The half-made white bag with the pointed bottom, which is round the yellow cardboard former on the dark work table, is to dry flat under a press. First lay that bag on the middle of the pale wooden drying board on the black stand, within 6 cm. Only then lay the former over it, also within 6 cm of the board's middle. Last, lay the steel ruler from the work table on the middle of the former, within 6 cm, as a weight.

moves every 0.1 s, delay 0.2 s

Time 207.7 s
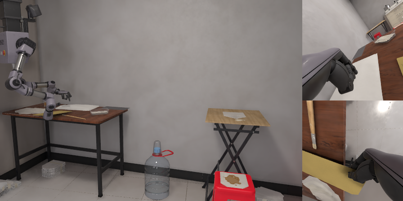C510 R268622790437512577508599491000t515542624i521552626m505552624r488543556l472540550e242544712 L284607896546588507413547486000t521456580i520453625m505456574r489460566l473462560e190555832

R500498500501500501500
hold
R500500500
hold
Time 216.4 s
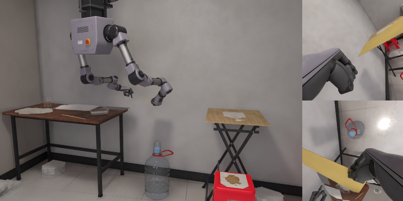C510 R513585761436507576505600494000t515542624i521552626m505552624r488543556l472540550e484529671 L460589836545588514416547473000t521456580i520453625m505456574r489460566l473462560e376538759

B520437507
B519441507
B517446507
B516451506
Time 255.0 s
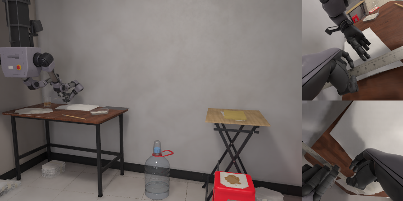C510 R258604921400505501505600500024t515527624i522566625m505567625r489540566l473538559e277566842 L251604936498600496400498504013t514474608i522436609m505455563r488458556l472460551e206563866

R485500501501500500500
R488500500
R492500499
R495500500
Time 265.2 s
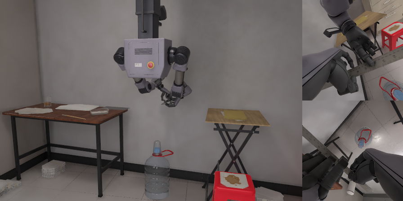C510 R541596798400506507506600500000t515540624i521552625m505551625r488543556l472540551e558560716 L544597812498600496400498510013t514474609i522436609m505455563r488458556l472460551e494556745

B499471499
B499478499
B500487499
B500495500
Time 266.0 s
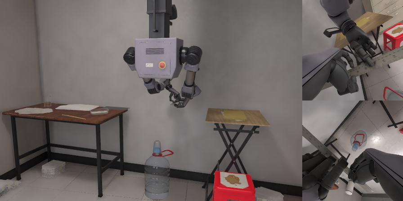C510 R555596792400505508505600500000t515540624i521552625m505551625r488543556l472540551e573560710 L558597806498600496401498510013t514474609i522436609m505455563r488458556l472460551e510556739

B500465499
B500458500
B500452499
B500447499
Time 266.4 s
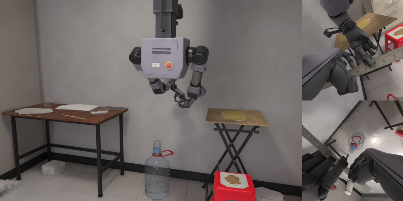C510 R569596786400505508505600500000t515540624i521552625m505551625r488543556l472540551e587560704 L572597801498600496401498510013t514474609i522436609m505455563r488458556l472460551e523556734

B500442499
B500438499
B500435498
B500432498
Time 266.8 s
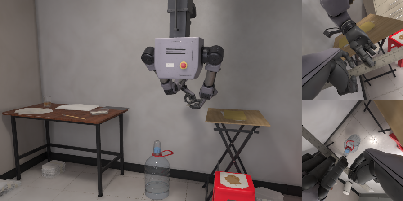C510 R594596777401506508506600500000t515540624i521552625m505551625r488543556l472540551e610560695 L597597791498600496401498511013t514474609i522436609m505455563r488458556l472460551e547556724

B500432498
B500431499
B500431499
B500431499
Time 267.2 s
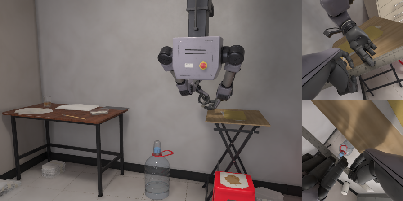C510 R623596765401506509506600500000t515540624i521552625m505551625r488543556l472540551e639560683 L626597780498600496401498511013t514474609i522436609m505455563r488458556l472460551e576556713

B500433498
Rt503513495 B500436498
B500440499
B500445499
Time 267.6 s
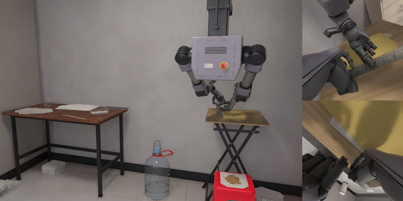C510 R651596754401506509506600500000t515540624i521552625m505551625r488543556l472540551e666560672 L654597768498600496401498512013t514474609i522436609m505455563r488458556l472460551e603556702

B500451499
B500459499
B500465499
B500472499
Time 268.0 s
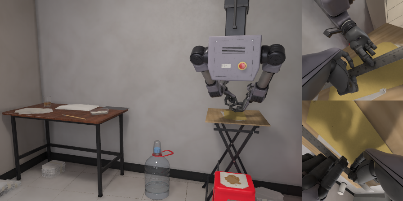C510 R672596745401506510506600500000t515540624i521552625m505551625r488543556l472540551e687560664 L675597760498600496401498512013t514474609i522436609m505455563r488458556l472460551e624556694

B500478500
B500487500
hold
hold
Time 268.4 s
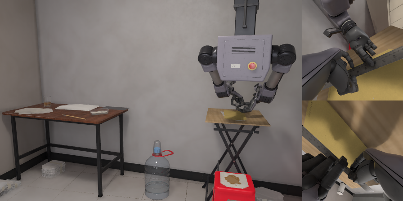C510 R681596742401506510506600500000t515540624i521552625m505551625r488543556l472540551e696560660 L684597756498600496401499512013t514474609i522436609m505455563r488458556l472460551e633556690

hold
hold
hold
hold
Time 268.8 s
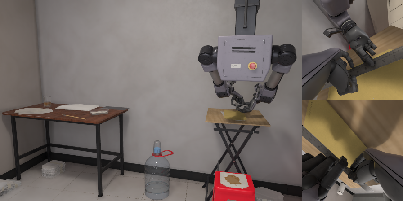C510 R680596742401505510506600500000t515540624i521552625m505551625r488543556l472540551e696560660 L684597756498600496401498512013t514474609i522436609m505455563r488458556l472460551e633556690

hold
Rt501510497i500498499m500493496
Rt500503499i500499500m500498499
Rt500499500i500501500m500501500
hold
Ri500501500m500501500
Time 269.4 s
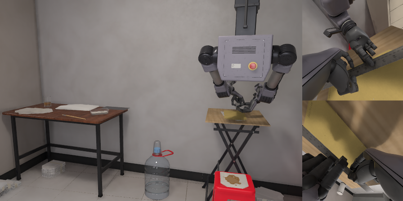C510 R681596742401506510506600500000t515538624i521553625m505553626r488543556l472540551e696560660 L684597756498600496401498512013t514474609i522436609m505455563r488458556l472460551e633556690

Rt500499500i500501500m500501500
Rt500497500i500503500m500503500
Rt500493500i501507501m500508500r500499503l500499502
Rt500490500i501511501m500511500r500498506l500499504
Ri501509500m500510499r500497506l500499504
Rm500506500r500499506l500499505
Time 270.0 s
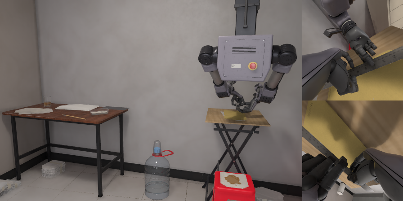C510 R681596742401506510506600500010t515533624i521559625m505559626r488542557l473539552e696560660 L684597756498600496401498512013t514474609i522436609m505455563r488458556l472460551e633556690

Rm500502500r500500504l500499504
Ri500501500r500500503l500499503
Rl500500502
Rr500500501
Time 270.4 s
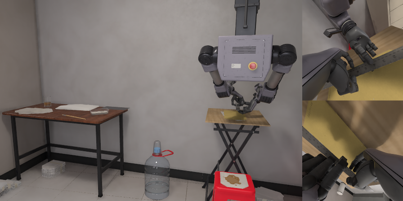C510 R681596742401506510506600500024t515527624i522566625m505566625r489540565l473538558e696560660 L684597756498600496401498512013t514474609i522436609m505455563r488458556l472460551e633556690

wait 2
R514500499
R528499497
R534497494
R532495491
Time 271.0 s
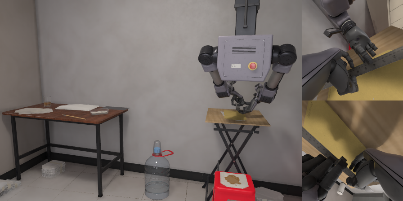C510 R684596741401505510505600500024t515527624i522566625m505566625r489540566l473538560e700559660 L683597756498600496401498512013t514474609i522436609m505455563r488458556l472460551e633556690

R527491486
R523487482
R522485480
R522485480
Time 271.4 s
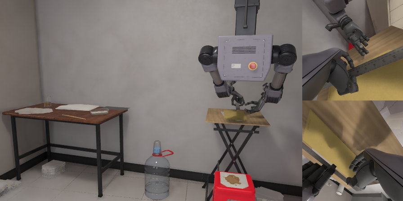C510 R698593737401506510506600500024t515527624i522566625m505566625r489540566l473538560e708562656 L684597756498600496401498512013t514474609i522436609m505455563r488458556l472460551e633556690

R522485480
R521487482501500501500 Lt503487495r500499499l500499500
R513493490
hold
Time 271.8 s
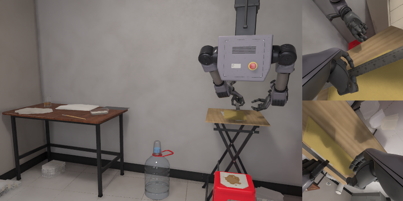C510 R708586728401506510506600500024t515527624i522566625m505566625r489540566l473538560e716565648 L684597756498600496401498512013t514474609i522436609m505455563r488458556l472460551e633556690

hold
hold
hold
hold
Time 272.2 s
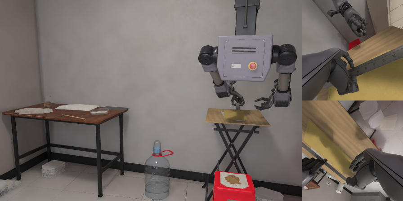C510 R710585726401505510505600501024t515527624i522566625m505566625r489540566l473538560e717565648 L684597756498600496401498512013t515474609i522436609m505455563r488457555l472460551e633556690

L496510503
L492520505
L491524505
L492523504
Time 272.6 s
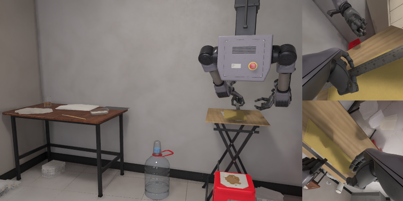C510 R710585726401505510505600501024t515527624i522566625m505566625r489540566l473538560e717565648 L683600757498600496401498512013t515474609i522436609m505455563r488457555l472460551e631556691

L495522503
L498520502
L500516501
L500510500
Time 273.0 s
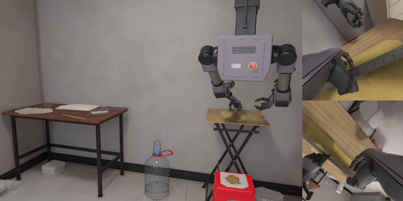C510 R710585726401505510505600501024t515527624i522566625m505566625r489540566l473538560e717565648 L680610759498600496401498512013t515474609i522436609m505455563r488457555l472460551e629557693

L500505500
hold
hold
hold
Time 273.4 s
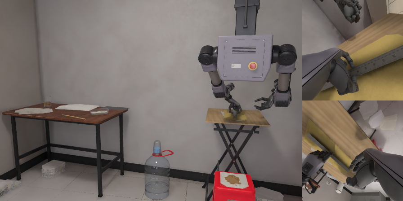C510 R710585726401505510505600501024t515527624i522566625m505566625r489540566l473538560e717565648 L680614759498600496401498512013t515474609i522436609m505455563r488457555l472460551e629557693

hold
L500501500
L500502500
hold
L500501500
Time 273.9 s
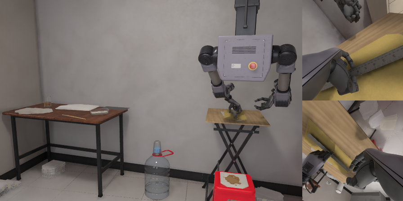C510 R710585726401505510505600501024t515527624i522566625m505566625r489540566l473538560e717565648 L680614759498600496401498512013t515474609i522436609m505455563r488457555l472460551e629557693

L500502500
L500502500
L500502501
hold
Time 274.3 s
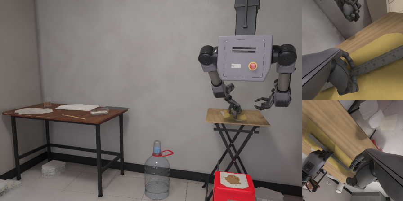C510 R710585726401505510505600501024t515527624i522566625m505566625r489540566l473538560e717565648 L680615759498600496401498512013t515474609i522436609m505455563r488457555l472460551e629556693

L500501500
L500502500
L500502500
L500501500
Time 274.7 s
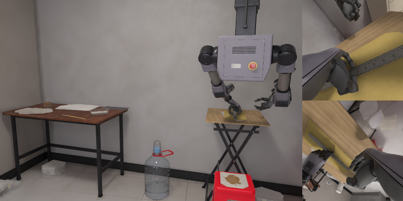C510 R710585726401505510505600501024t515527624i522566625m505566625r489540566l473538560e717565648 L680616759498600496401498512013t515474609i522436609m505455563r488457555l472460551e628556693

L500500500
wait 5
Lt501492497i499508497
Lt500498499i500502499
L499499500t500501500i500499500
hold
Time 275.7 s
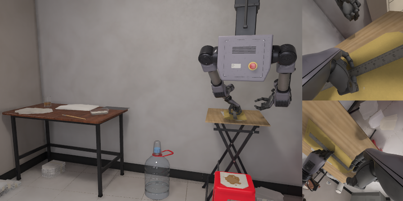C510 R710585726401505510505600501024t515527624i522566625m505566625r489540566l473538560e717565648 L680616759498600496401498512013t515474609i522436610m505455563r488457555l472460551e628556693

L500500500t500502500i500497500m500500501r500501501l500500501
Lt500505500i500494500m500501505r500501505l500501504
Li501494500m500500506r500502508l501503505
Lt501503500m500500506r500502507l501502506
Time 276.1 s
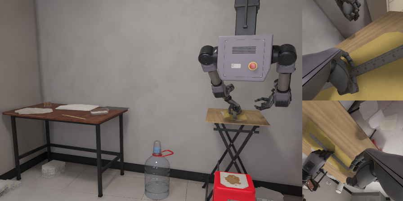C510 R710585726401505510505600501024t515527624i522566625m505566625r489540566l473538560e717565648 L680616759498600496401498512017t515476608i523433609m505456565r488458557l472460552e628556693

Lm500500506r500501505
Ll500500503
Lr500500502
Lm500500501
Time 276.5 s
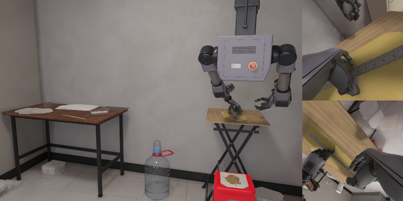C510 R710585726401505510505600501024t515527624i522566625m505566625r489540566l473538560e717565648 L680616759498600496401498512022t516479608i523429609m505456573r489460565l473462558e628556693

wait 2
L498481500
L495463499501500500500
L486461499504500499500
L474466498507500498500
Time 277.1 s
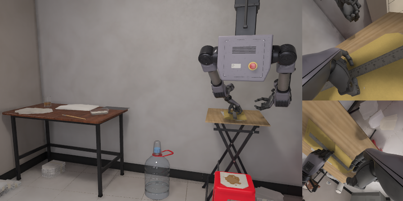C510 R710585726401505510505600501024t515527624i522566625m505566625r489540566l473538560e717565648 L679610759498600497401499512022t516479608i523429609m505456574r489460566l473462559e628558692

L465472496510500497500
L462476496511500497500
L461477496511500497500
L461477496511500497500
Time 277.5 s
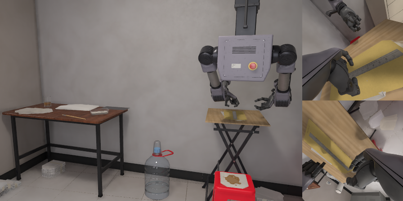C510 R710585726401505510505600501024t515527624i522566625m505566625r489540566l473538560e717565648 L668596758502600509401501512022t516479608i523429609m505456574r489460566l473462559e621566684

L460477496511500497500
L462479497510501498500
L477488498505501499500
hold
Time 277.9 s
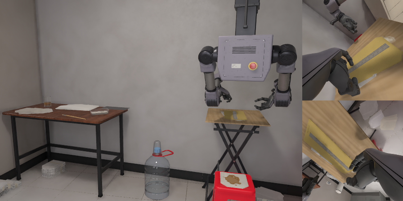C510 R710585726401505510505600501024t515527624i522566625m505566625r489540566l473538560e717565648 L651586757506596526401503512022t516479608i523429609m505456574r489460566l473462559e606572679

L501499500500500500500
hold
hold
hold
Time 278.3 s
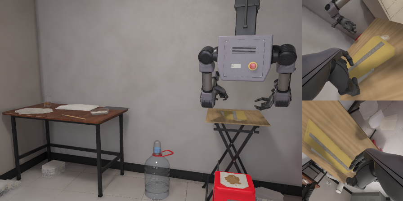C510 R710585726401505510505600501024t515527624i522566625m505566625r489540566l473538560e717565648 L648584756507595529401503513022t516479608i523429609m505456574r489460566l473462559e603572679

hold
hold
hold
hold
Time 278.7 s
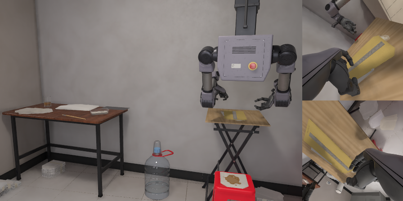C510 R710585726401505510505600501024t515527624i522566625m505566625r489540566l473538560e717565648 L647584757507595529401503513022t516479608i523429609m505456574r489460566l473462559e603572679

hold
hold
hold
hold
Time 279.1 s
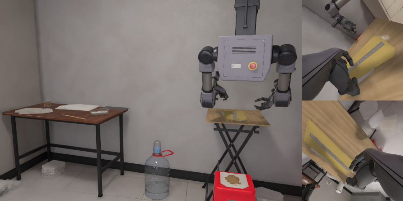C510 R710585726401505510505600501024t515527624i522566625m505566625r489540566l473538560e717565648 L647584757507595529401503513022t516479608i523429609m505456574r489460566l473462559e603572679

hold
hold
hold
hold
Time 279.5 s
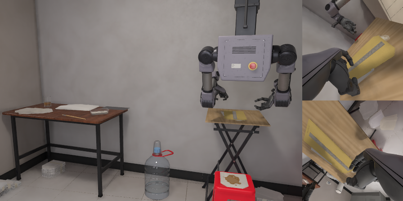C510 R710585726401505510505600501024t515527624i522566625m505566625r489540566l473538560e717565648 L647584757507595529401503513022t516479608i523429609m505456574r489460566l473462559e603572679

done
